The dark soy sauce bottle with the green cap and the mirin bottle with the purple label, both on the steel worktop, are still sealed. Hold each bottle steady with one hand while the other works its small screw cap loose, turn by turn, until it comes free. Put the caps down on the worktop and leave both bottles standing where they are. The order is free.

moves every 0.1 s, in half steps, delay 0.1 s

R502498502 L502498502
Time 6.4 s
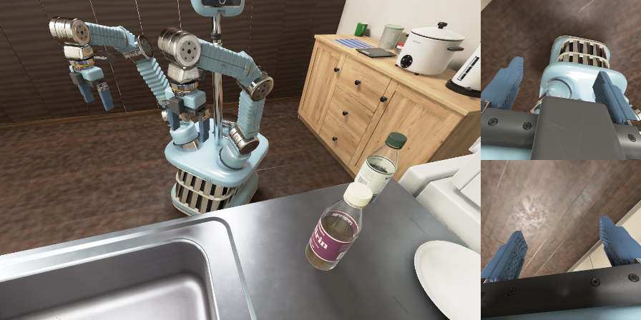C542 R378602434500600500588500452094e393575506 L466595385500600500412500548094e514575436

R502492502 L502492502
R500478502e500482498 L500478500e498482498
R500462500e500464498 L500462500e500464500
R502450502e500454498 L502450502e498454500
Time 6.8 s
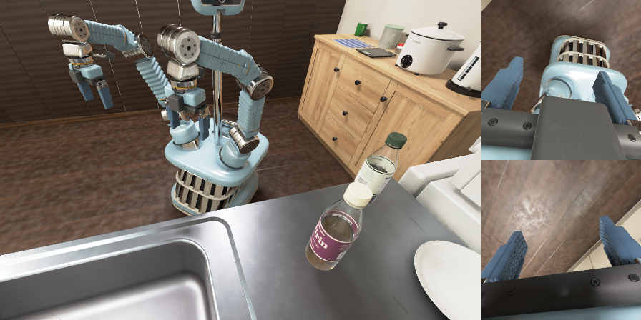C542 R377599434500600500588500452094e394574505 L466593385500600500412500548094e514574436

R502444502e499458494 L502444502e492458497
R500448502e499458494 L500448502e495460495
R500454500e500458496 L500454502e498458498
R502456500e500458498 L502456502e500458500
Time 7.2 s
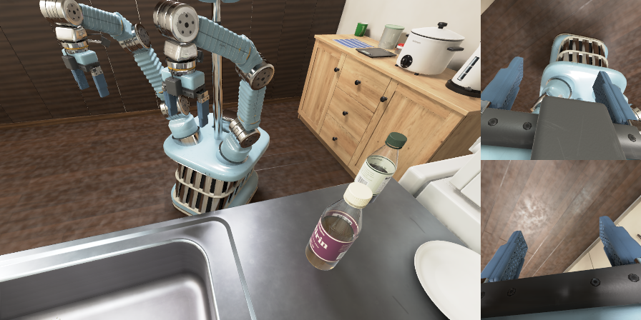C542 R377589434500600500588500452094e393565505 L466582385500600500412500548094e513565435

R500460502e500458502 L500460502e502458502
R500474502e499462506 L500474500e508462503
hold
hold
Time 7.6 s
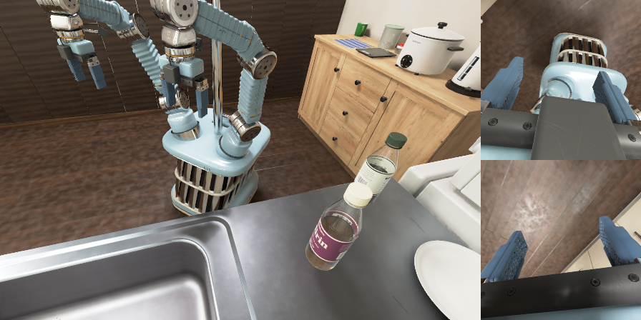C542 R378583434500600500588500452094e394556505 L466576385500600500412500548094e514556436

hold
hold
hold
L515488492500488500500
L531480479498474500500
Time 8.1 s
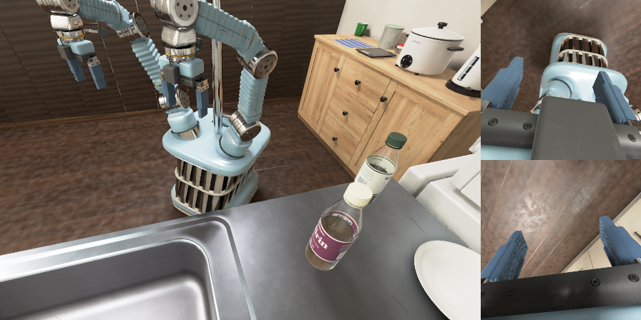C542 R378583434500600500588500452094e393555506 L466576385500600500412500548094e514555436

L557476460489462505500
L579478443475454509500
L599488427458456511500
L608498420445460510484
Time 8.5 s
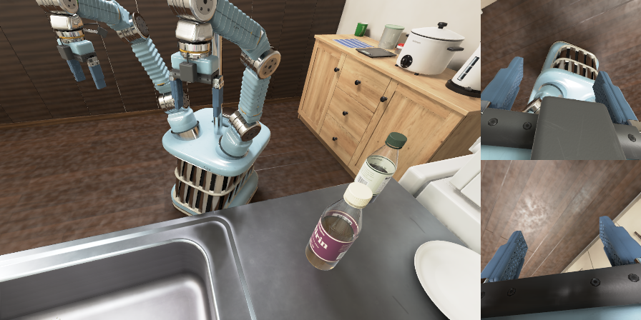C542 R378583434500600500588500452094e393555506 L477572377498600492403500525094e519555437

L614502417437466505500
L614502417435470503500
L610504416437478501500
L611506414440484497500
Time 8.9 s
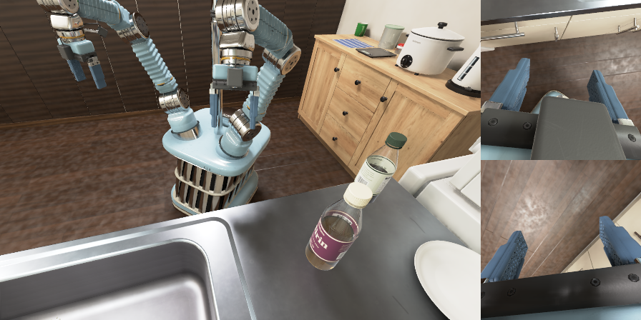C542 R378583434500600500588500452094e393555506 L500573359501587452400500499078e537556449

L609508414444490496500e553518542
L605510413446494496500
L598510417448496496500
L591508424452496494500
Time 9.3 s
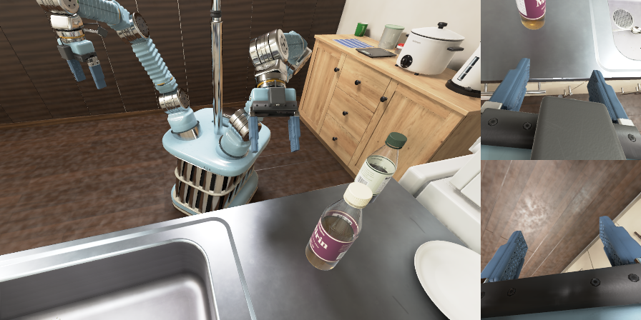C542 R378583434500600500588500452094e393555505 L523575341508562422401500489078e548559459

L569504446464498496500
L544504467476500497500
L522500484
hold
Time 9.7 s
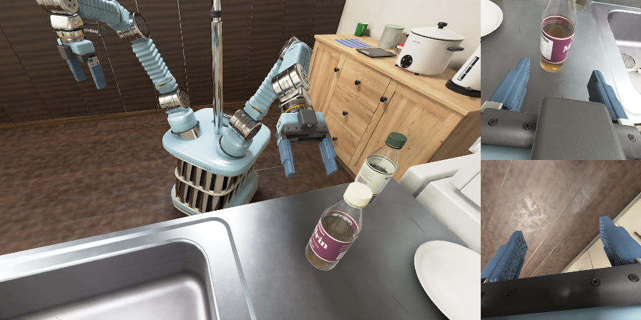C542 R378583434500600500588500452094e393555505 L539577329511539409401499488078e548559460

hold
hold
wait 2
L498492504
L498492504498500500500
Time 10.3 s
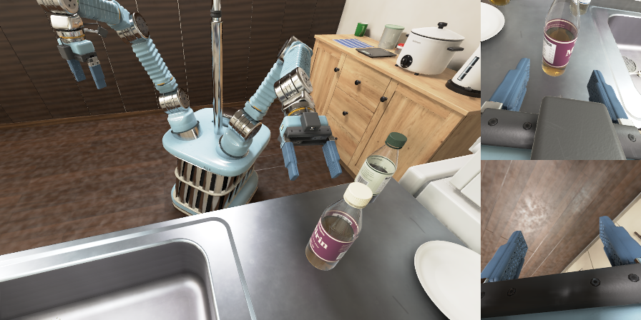C542 R378583434500600500588500452094e393555506 L540578328511538408401500488078e548559460

hold
hold
hold
L503504488
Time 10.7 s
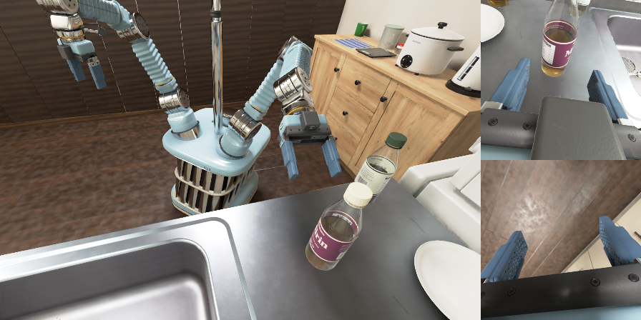C542 R378583434500600500588500452094e393555505 L539577328511537408401500488078e548559461

L505512472
L510524447
L514532427500498498500
L514536415
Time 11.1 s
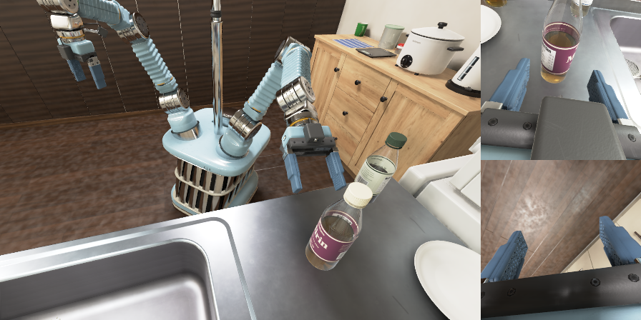C542 R378583434500600500588500452094e393555505 L541581320511537408401500487078e545558455

L514536411
L513530419
L510522433
L507514455
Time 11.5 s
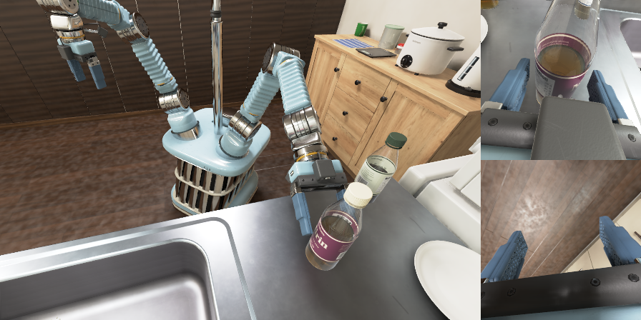C542 R378583434500600500588500452094e393555506 L544589302512538408401500487078e533558437

L505508474
L503500490
hold
L500496502
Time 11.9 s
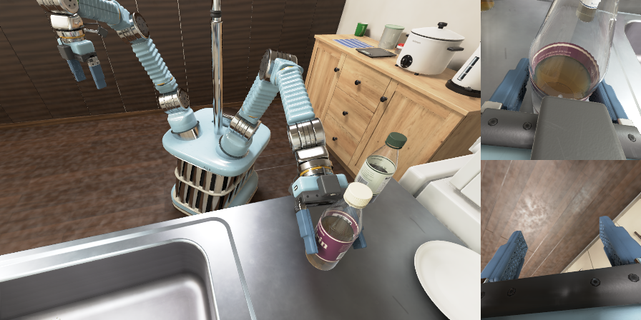C542 R378583434500600500588500452094e393555506 L545591297512538408401501487078e530560430

L500496502500500500492
hold
L500496502500500500492
L500496504500500500492
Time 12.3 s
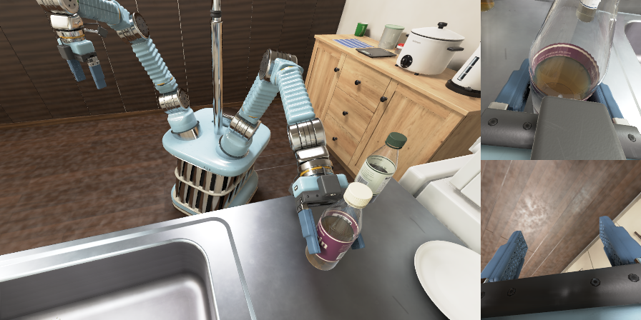C542 R378583434500600500588500452094e393555506 L545591296512538408401501487066e530560430

L500496502500500500492
hold
L500496502500500502492
hold
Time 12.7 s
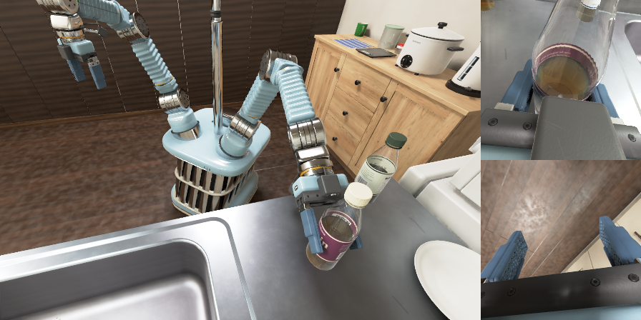C542 R378583434500600500588500452094e393555506 L545591296512538408401500487061e530560430

hold
hold
L498488504500500500492
L495478507500502500500
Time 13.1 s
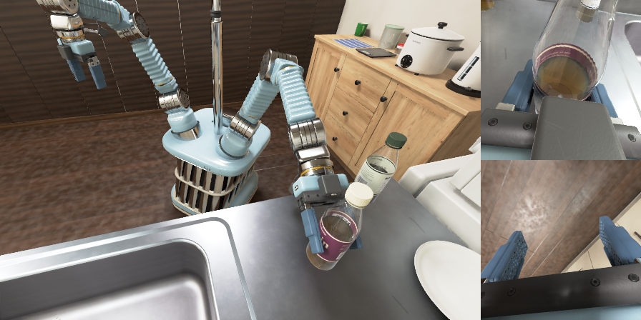C542 R378583434500600500588500452094e393555506 L545591296512538408401500487060e530560430

L489464523498508500500
L483460544498514500500
L471466573500524500500
R502498500500502500476 L461476594500532500500
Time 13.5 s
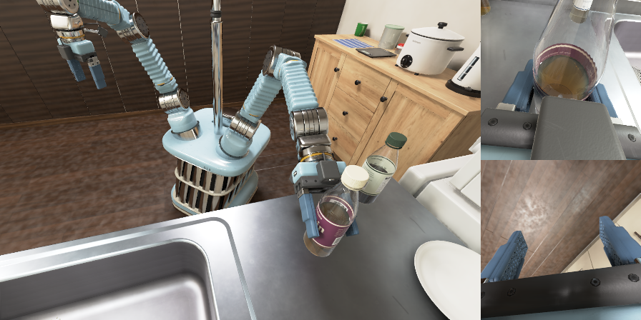C542 R378583434500600500588500452094e394555506 L542586303506538407400500494060e533559435

R517502496500508500500 L454482605500536500500
R536506488500516500500 L451486611500538500500
R561512475498526500500 L451488613500540500500e570518595
R583518465498536502500 L451494613500540500500
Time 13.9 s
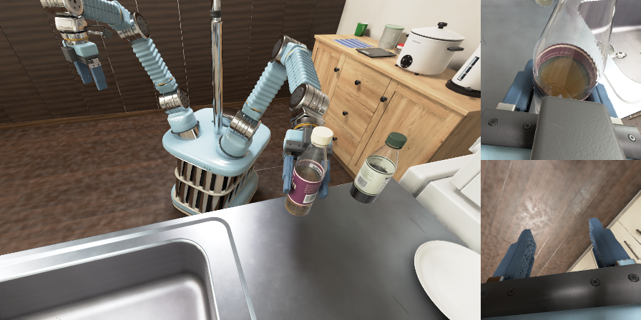C542 R383584432500600500583500445070e394555505 L533583324482538409402500519060e542557455

R597520459500542500500 L448510605502542500500
R602522457500546500500 L443526594502544500500
R604520458498550500500 L436548581500548500500
R605518460498552500500 L433564575500550500500
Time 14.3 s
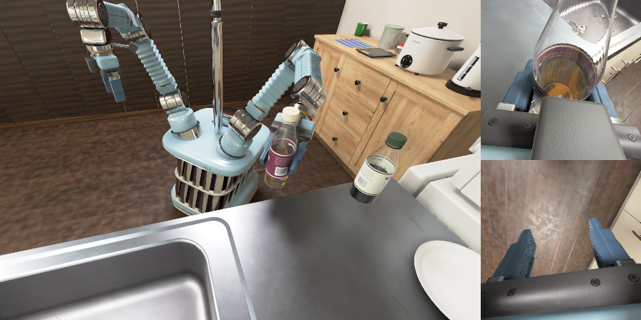C542 R403589423499600500562501422070e398555499 L521587344456538418412500548060e557564471

R607516462498556498500 L429576570500552500500
R607514464498560498500 L428578568502552500500
R607510466498564498500 L430578568502552500500
R607510464500564500500 L431578573500552500500
